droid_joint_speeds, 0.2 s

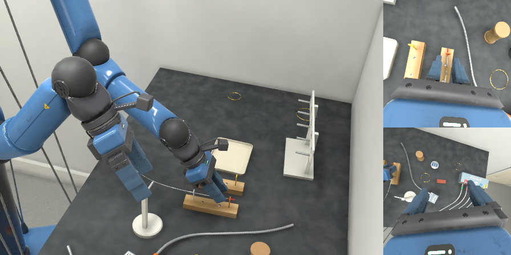R joints 5 11 131 0 -107 150, 539 -256 374, 57 -5 -82, 34 -90 29, 94. L joints -22 18 61 -22 -48 -142, 630 58 68, 59 6 -81, 10 -100 0, 28. Torso joints 816. Base. Camera 797 -855 1006, -22 76 -61, 95 31 5

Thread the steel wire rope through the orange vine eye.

[0.00, 0.00, -0.01, 0.00, 0.01, 0.00, 0.00, -0.12, -0.35, 0.47, 0.00, -0.18, 0.07, 0.70, 0.000, 0.000, 0.000, 0.00]
